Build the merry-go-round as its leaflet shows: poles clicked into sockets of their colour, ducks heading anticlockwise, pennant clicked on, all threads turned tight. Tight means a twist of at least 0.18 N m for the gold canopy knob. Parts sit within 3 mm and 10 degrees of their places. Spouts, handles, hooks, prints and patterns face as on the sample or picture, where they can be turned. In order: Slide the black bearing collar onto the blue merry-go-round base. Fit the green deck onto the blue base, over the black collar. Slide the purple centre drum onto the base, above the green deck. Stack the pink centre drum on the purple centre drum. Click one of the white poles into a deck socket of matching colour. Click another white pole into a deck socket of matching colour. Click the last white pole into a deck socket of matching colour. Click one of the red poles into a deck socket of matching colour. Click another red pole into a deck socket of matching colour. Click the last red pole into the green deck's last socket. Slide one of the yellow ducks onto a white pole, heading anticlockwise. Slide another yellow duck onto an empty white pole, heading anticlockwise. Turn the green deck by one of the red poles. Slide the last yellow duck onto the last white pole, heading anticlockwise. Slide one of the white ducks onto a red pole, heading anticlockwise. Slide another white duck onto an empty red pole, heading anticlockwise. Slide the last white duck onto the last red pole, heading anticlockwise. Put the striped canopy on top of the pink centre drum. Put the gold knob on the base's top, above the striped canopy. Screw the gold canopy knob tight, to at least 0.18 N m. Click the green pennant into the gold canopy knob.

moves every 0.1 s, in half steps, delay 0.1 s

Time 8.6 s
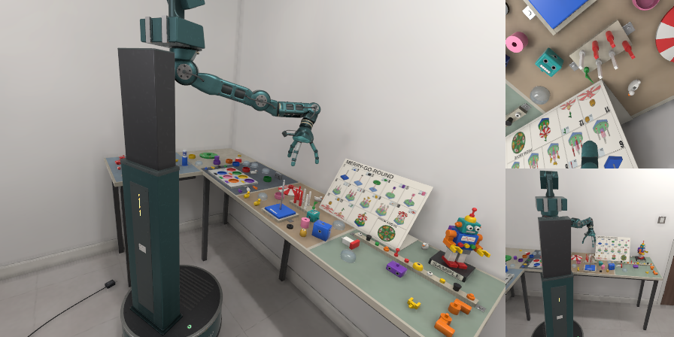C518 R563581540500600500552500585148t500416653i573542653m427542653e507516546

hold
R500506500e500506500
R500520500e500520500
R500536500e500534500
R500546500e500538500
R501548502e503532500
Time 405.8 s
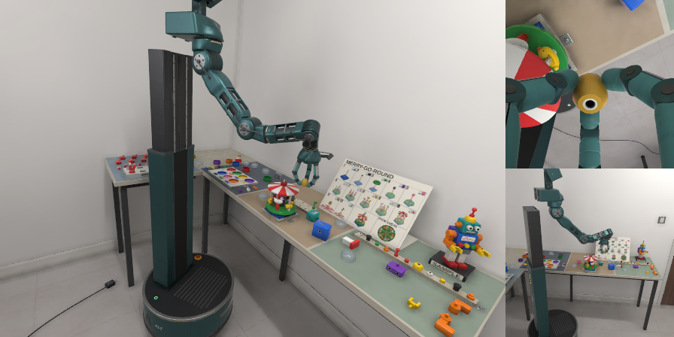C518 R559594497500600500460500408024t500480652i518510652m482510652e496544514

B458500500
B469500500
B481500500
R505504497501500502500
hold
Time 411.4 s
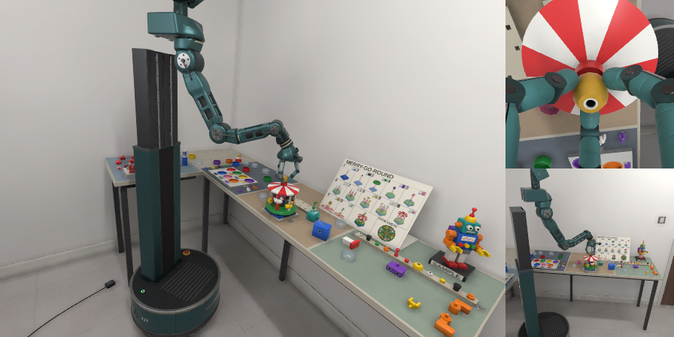C518 R545601524500600500400500508026t500479652i519511653m481511652e465557542

Rt500498499i502501499m498501499
R500500500500498500500t500497500m498501500
Rt500498500
hold
Rt500499500i501501500
Rt500498501i502501501m499501501
R497500499
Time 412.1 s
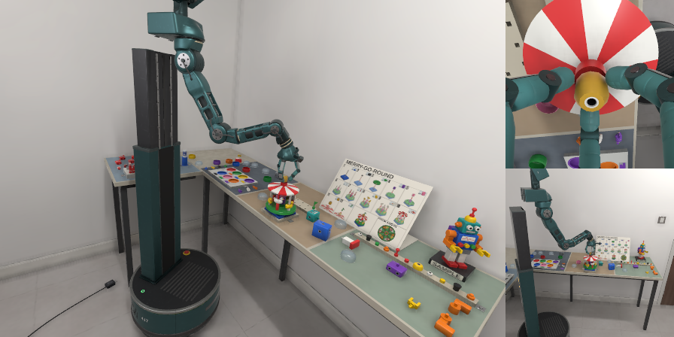C518 R545601524500600500400500504033t500475651i522513652m478513652e465557541

R497502499
hold
Rt500499500
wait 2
R500498500500480500500
R500498500500458500500
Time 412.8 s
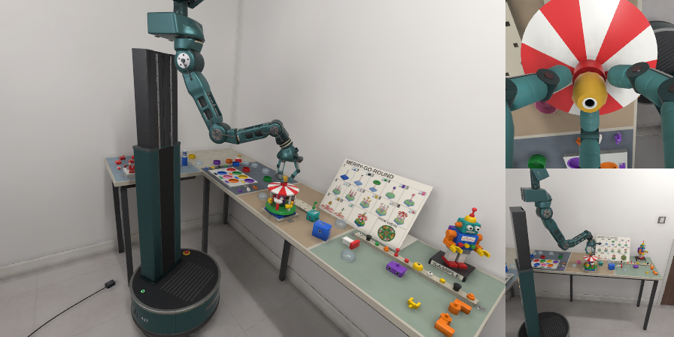C518 R545601524500600500400500504036t500473652i523513653m477513653e465557541

R500500500501432502500
R500500500501412502500
R502500499500404500500
R501500497502402499500
R501500497502402499500
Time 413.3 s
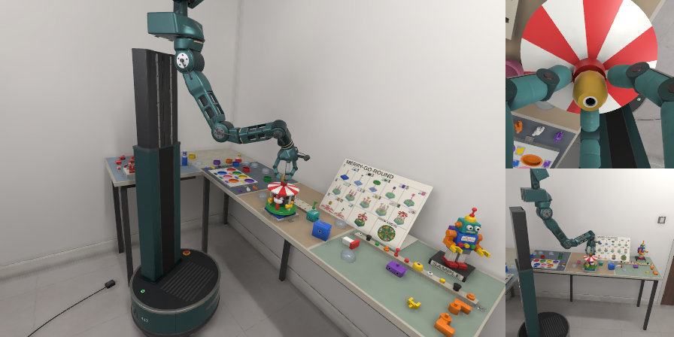C518 R545601524499600499418499442036t500473652i523513653m477513653e470554536

R502500499500402500500
R500500500500402500500
R500498500500402500500
R500498500501412502500
R503498501501426502500
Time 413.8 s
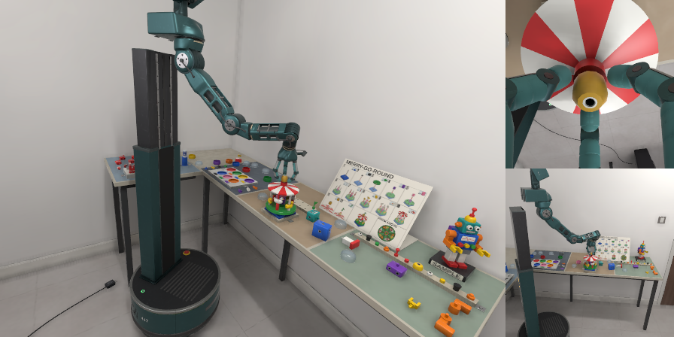C518 R545601524500600499497499400036t500473652i523513653m477513653e482542530

R501500502502456499500
hold
hold
hold
hold
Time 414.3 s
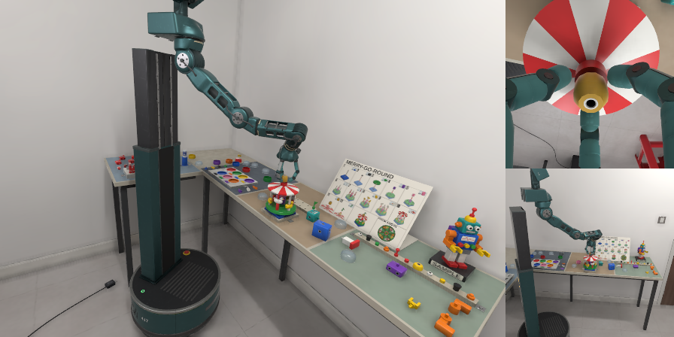C518 R545601524500600500532500405036t500473652i523513653m477513653e489535529

R502500499
R503500498498500501500
hold
hold
hold
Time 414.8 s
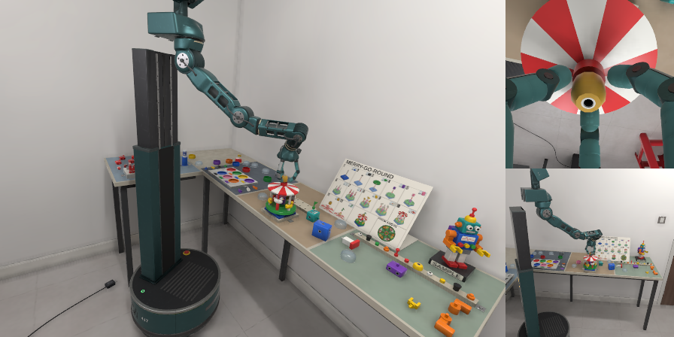C518 R545601524500600500532500405036t500473652i523513653m477513653e489535529

R500500500500502500500t500504500i495497500m505497500
R500500500500506500500
R500500500500508500500t500504500m505497500
R500500500500512500500t500504501i497498500
R500500500500524500500t500502499i497498498m504498498
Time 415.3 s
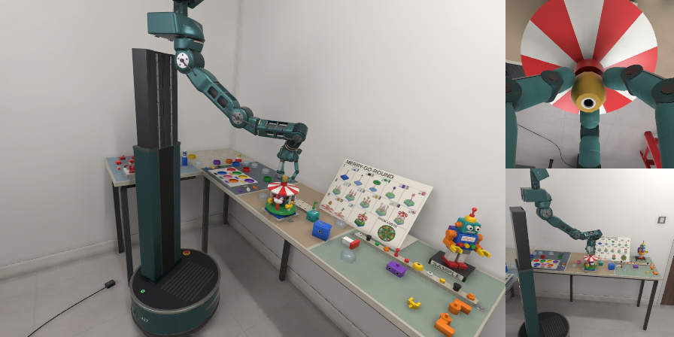C518 R545601524499600499526500403028t500477653i519511653m481511653e488536529

R500500500500538500500t500505497i492496496m509495495
R500500500500564500500t500508495i489493494m513493493
R500500500499586498500m512493494
R500498500499596498500t500508497
R500498500499600498500
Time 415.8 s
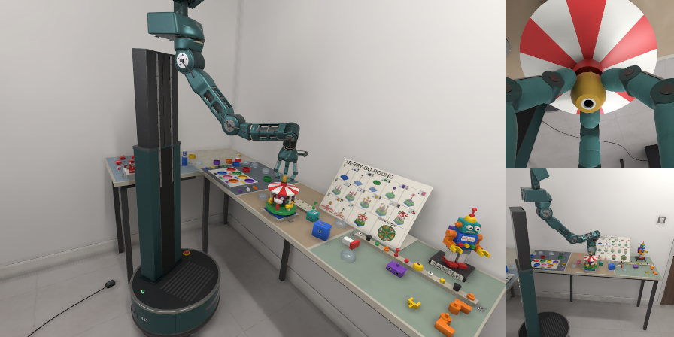C518 R545601523499600499472499404025t500478651i517510652m482510652e481544531

R500498500500600500500t500508497
R500498500500598500500t500510496i488493494m513492493
R500500500499598498500t500511496i486492493m515491492
R501498502499598498500t500511495i485491492
R501498502499590498500
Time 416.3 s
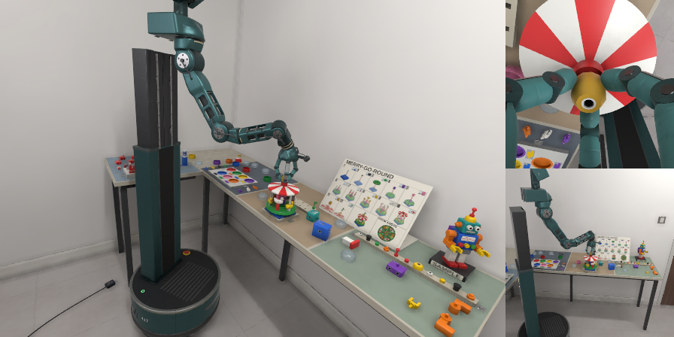C518 R545601523499600500403499474024t500478652i517510652m482510652e467556539

R503498501499574498500t500511495m516491492
R503498501499544498500
Rt500507497i490494495m511493495
hold
Rm511493495
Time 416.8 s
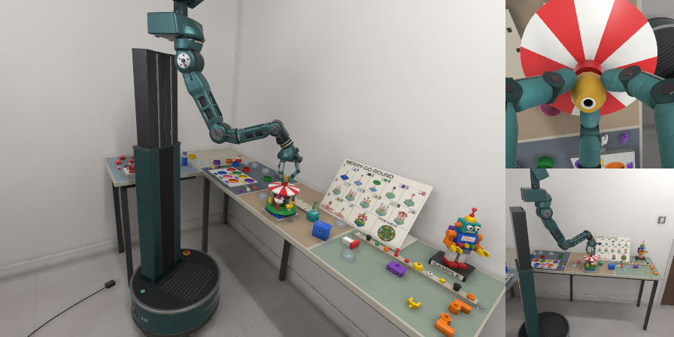C518 R545601523500600500400500510025t500478652i517510652m482510652e465557542

Rt500506498i493496497m508495496
R500500500500496500500t500502499i497498499m503498499
R500500500500492500500t500499500i501500500m499500500
R500500500500482500500t500499500
R500500500500466500500t500498500i501501500m499501500
R500500500501436502500t500497500i501501500m498501500
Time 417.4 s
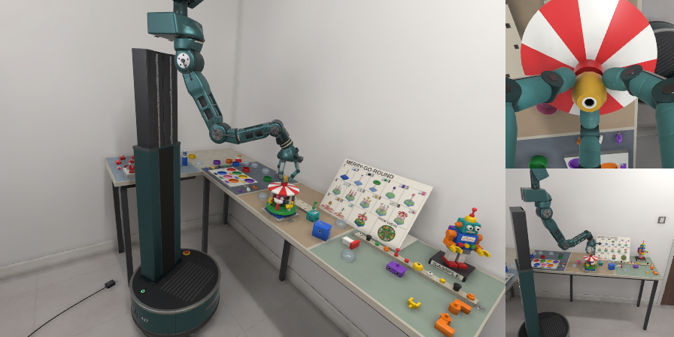C518 R545601523500600499400500503028t500477652i519511652m481511653e465557541

R499502498501410502500t500498500i501501499
R500502500501400502500t500500499
R500500500500398500500t500501500i502501500m498501500
R500498500502398499500t500499501i502501501m498501500
R500500500503398501500i502501501
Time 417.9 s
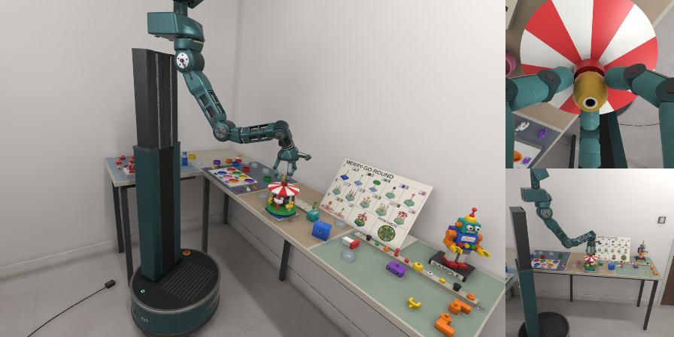C518 R545601523499600499428499431032t500475651i521512652m479512653e472552535

R502500499500398500500
R502498499500400500500t500499500i501501500
R500500500501410502500
R501498502501424502500
R499498503500456500500
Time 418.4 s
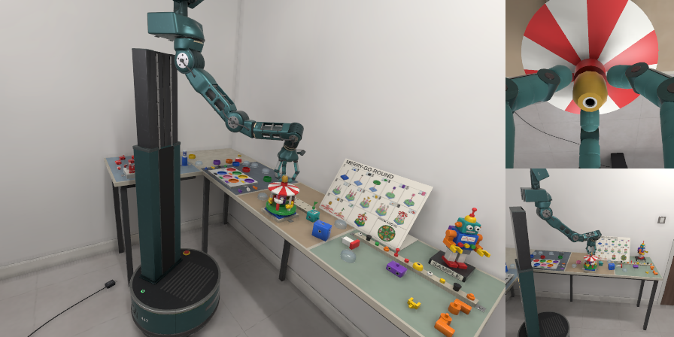C518 R545601523500600500512500401036t500473652i523513653m477513653e486539529

R498500501500484500500
R500500500500498500500
hold
hold
hold
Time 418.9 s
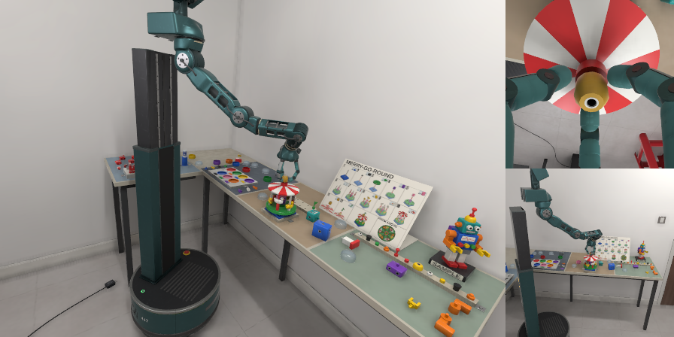C518 R545601524500600500532500405036t500473652i523513652m477513653e489535529

R500502500500504500500t500505500i496497500m505497500
R499502498500506500500
R499500498500508500500t500505500i496497500m505497500
R500498500500512500500t500501500i498499499m502499499
R500500500500522500500t500504498i494496497m507496496
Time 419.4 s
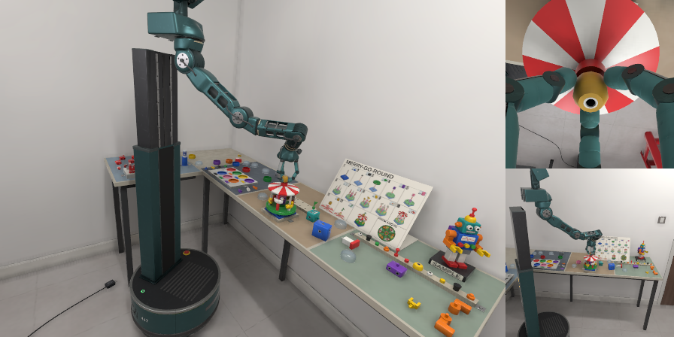C518 R545601524499600500526500403028t500478653i520511653m481511653e488536529

R500500500500538500500t500508496i488493494m512493493
R500500500499564498500t500510495i486492493m514492492
R500500500499588498500
R500498500500598500500m514492493
R500498500500598500500t500510496i486492493
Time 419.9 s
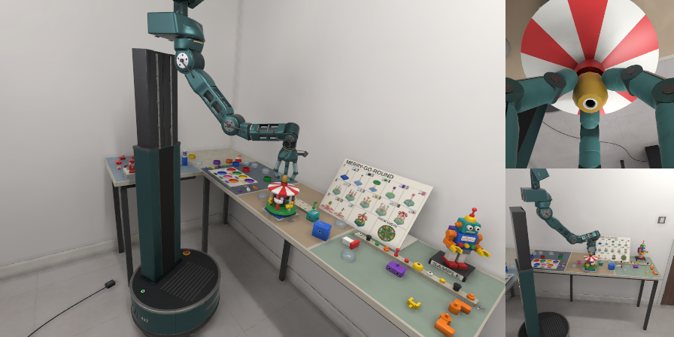C518 R545601523499600500462499407025t500479651i518511652m482510652e478547531

R500498500499598498500m515491492
R500498500499600498500
R500498500500600500500
R500498500500596500500
R500498500499588498500
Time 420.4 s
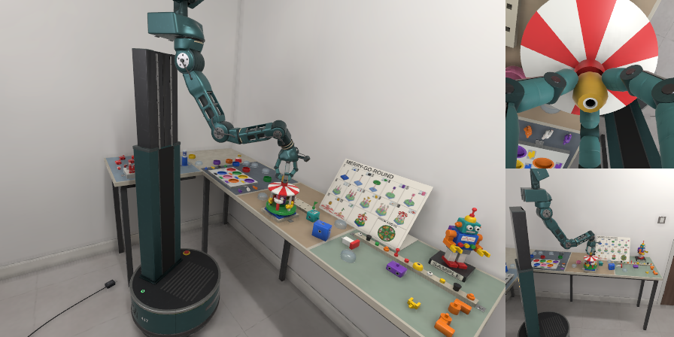C518 R545601523499600500406499466024t500480651i518510652m482510652e468555537

R500498500499574498500
R500498500500544500500
R500498500500516500500
hold
hold
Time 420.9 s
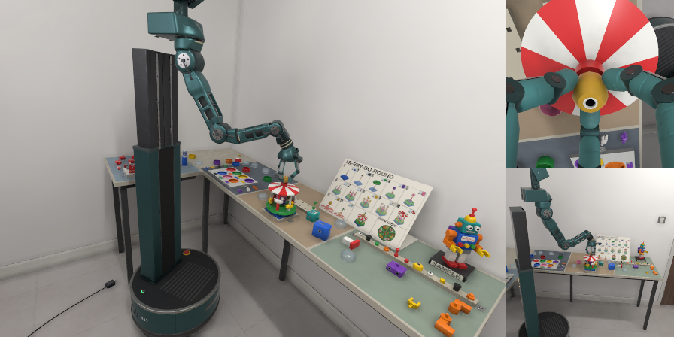C518 R545601523500600500401500510024t500480651i518510652m482510652e465557541

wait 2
R498498501
hold
R498496501
hold
Ri485491492m514492493
hold
R498496501500498500500t500505498i492495497m507496497
R500496500500496500500t500501500i500500501m501500500
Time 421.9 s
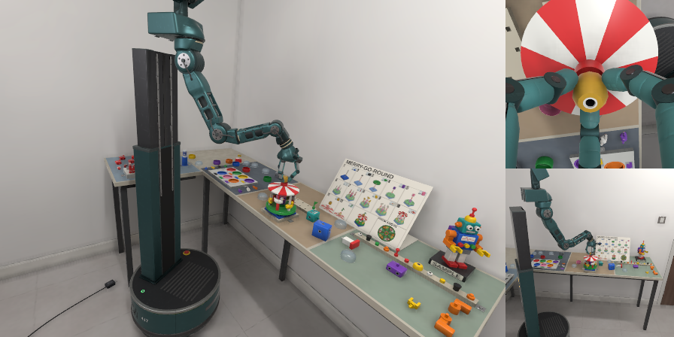C518 R545601523500600500400500510025t500479652i518510652m482510652e465557542

R500496500500488500500t500499500i501500500m499500500
R499498498500474500500t500498500i501501500m499501500
R497500499500450500500t500498499i501501499m499501499
R498502501501422502500t500497499i502501499m498501499
R500502500501406502500t500498500
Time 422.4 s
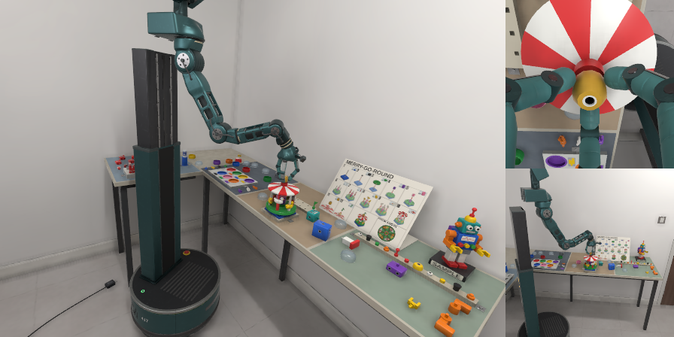C518 R545601524499600500404499472030t500476651i521512652m480512652e467556539

R499500498500400500500
R500500500502398499500m499501501
R502500499502396499500t500499501i501501501m498501501
R502498499500398500500
R502498499500400500500t500499500
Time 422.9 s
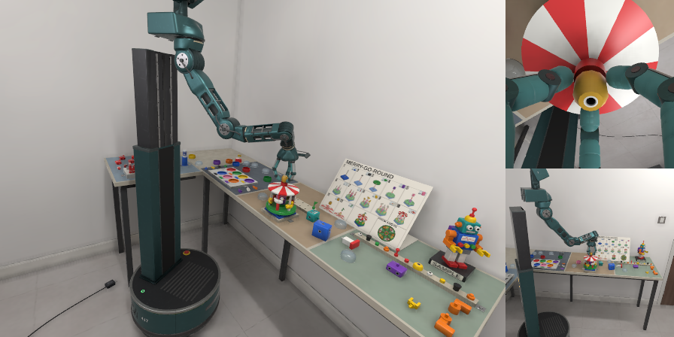C518 R545601523500600499459500409035t500474652i522513652m478513652e475549532

R500500500501404502500t500499500
R500500500501414502500
R501498502500438500500
R499498503500472500500
R498500501
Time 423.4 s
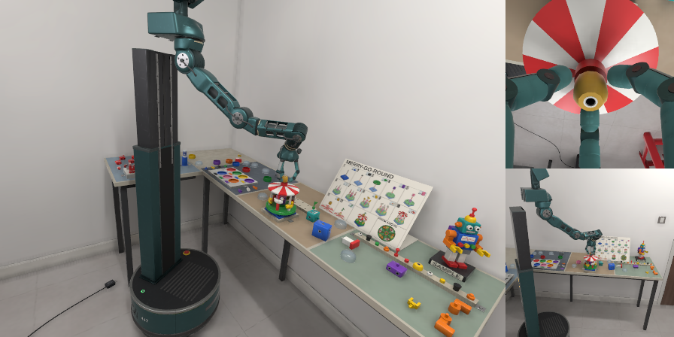C518 R545601524500600500531500405036t500474652i523513653m477513652e488536529

R499500498500500500500
hold
R502500499
hold
hold
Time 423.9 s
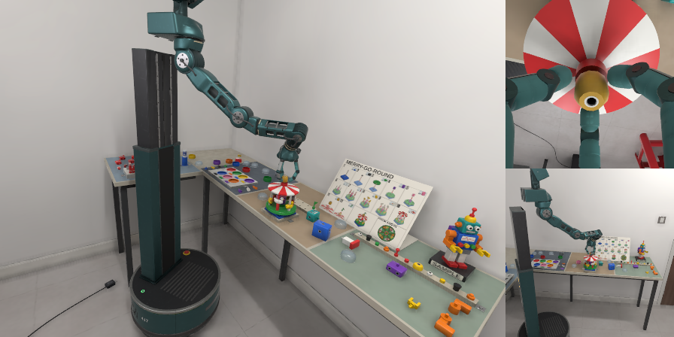C518 R545601524500600500532500405036t500473652i523513653m477513652e489535529

hold
hold
R500502500
hold
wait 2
R500500500500502500500t500505500i495497500m504498500
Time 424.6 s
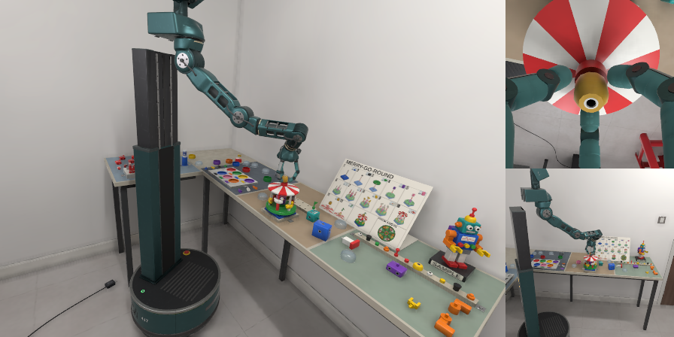C518 R545601524500600500532500405036t500473652i523513653m477513652e489535529

R500500500500506500500
R499500498500508500500i495497500m504498500
R499500498500512500500t500501500i499499499m501500500
R500500500500522500500t500503499i494497497m505497498
R500500500500538500500t500506497i490494495m509495496
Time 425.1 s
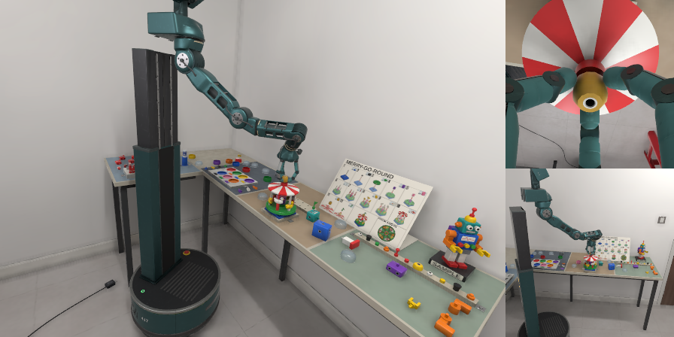C518 R545601523500600500523500403028t500478652i519511653m480511653e488536529

R500500500500564500500t500508497i489494495m510494495
R498500501500588500500t500508497m510494495
R498500501499598498500t500508497i490494495
R498498501499598498500t500508496i488493494m511493494
R498498501500598500500t500509495i487492493m513492493
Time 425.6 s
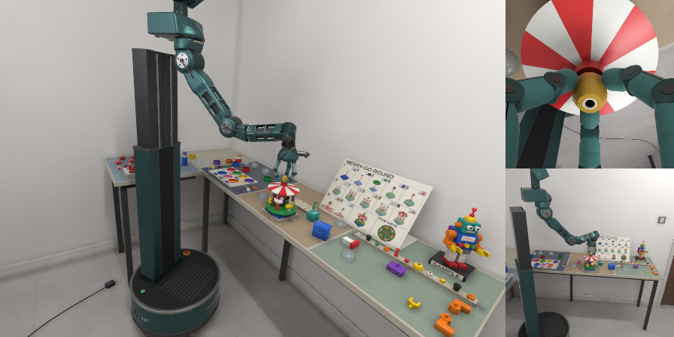C518 R545601523500600500446499416025t500479652i518510652m482511652e475550533

R500500500500600500500t500511495i485491492m514492492
R500500500500600500500
R500498500499596498500
R500498500499588498500
R501498502499574498500
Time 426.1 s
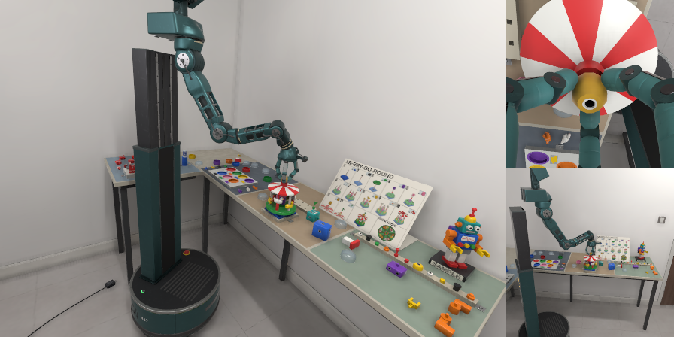C518 R545601523500600500402500482024t500479651i517510652m482510651e467556539

R501498502500544500500
R500498500500516500500
hold
hold
hold
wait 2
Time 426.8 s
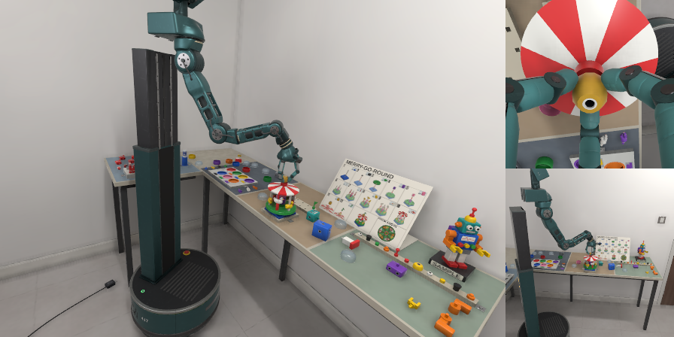C518 R545601523500600500400500510024t500480651i518510652m482510651e465557542

R500496500
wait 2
R500496500500498500500t500508497i489494495m511493495
R500496500500492500500t500503499i496498499m504498499
R500498500500480500500t500499500i501500500m499500500
R498498501500464500500t500499500m499501500
R498498501500438500500t500498499i501501499m499501499
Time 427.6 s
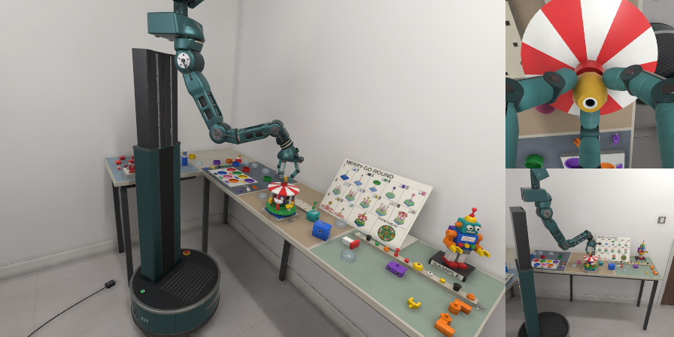C518 R545601523500600500400500499027t500478652i519511653m481511652e465557541

R498500501501412502500t500498499i501501499m498501499
R500502500501400502500t500498500m498501500
R502502499500398500500i501501500
R502500499502398499500
R500498500503398501500i502501500
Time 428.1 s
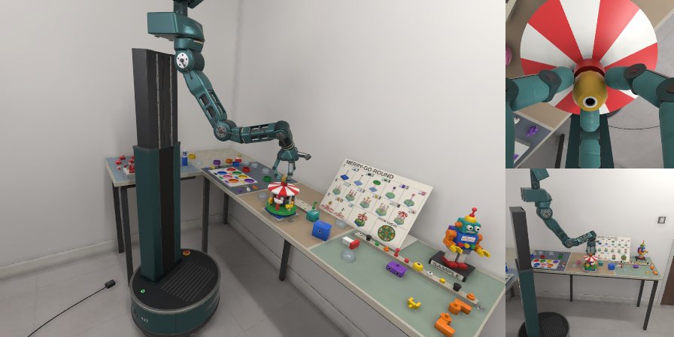C518 R545601523500600499435499424032t500475652i521512652m479512652e471552535

R500500500500398500500t500499500m499501500
R502500499500400500500i502501501m498501501
R500500500501410502500t500498501
R500498500501424502500
R501498502500454500500
